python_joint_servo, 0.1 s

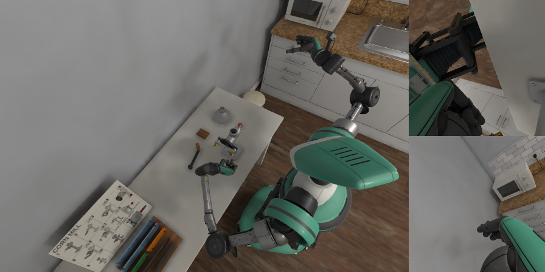R joints 39 99 20 121 59 -90 131, 405 -443 625, 96 6 -27, 6 -100 -2, 96, tips 15 -12 123, 21 106 124, 4 106 125, -13 107 122, -28 104 102. L joints 59 51 -57 104 -58 83 -6, 401 52 190, 10 -95 -29, 79 -10 60, 0, tips 21 -44 80, 17 -48 124, 6 -44 75, -10 -40 66, -22 -39 59. Torso joints 300. Base. Camera 157 447 1257, 38 -35 -86, -78 -62 -9
right.servo_j([0.674, 1.730, 0.347, 2.109, 1.038, -1.579, 2.295])
right.gripper.move(0.096)
right.move_thumb(0.015, -0.012, 0.123)
right.move_index(0.021, 0.106, 0.124)
right.move_middle(0.004, 0.106, 0.125)
right.move_ring(-0.013, 0.107, 0.122)
right.move_little(-0.028, 0.104, 0.102)
left.servo_j([1.033, 0.899, -0.998, 1.821, -1.013, 1.445, -0.103])
left.gripper.move(0.000)
left.move_thumb(0.021, -0.044, 0.080)
left.move_index(0.017, -0.048, 0.124)
left.move_middle(0.006, -0.044, 0.075)
left.move_ring(-0.010, -0.040, 0.066)
left.move_little(-0.022, -0.039, 0.059)
torso.move(0.300)
base.move(0.000, 0.000, 0.000)

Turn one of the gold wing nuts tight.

left.servo_j([1.041, 0.868, -1.006, 1.813, -1.030, 1.428, -0.079])
left.move_index(0.018, -0.048, 0.125)
left.move_middle(0.006, -0.043, 0.075)
left.move_ring(-0.010, -0.040, 0.067)
left.move_little(-0.022, -0.038, 0.060)
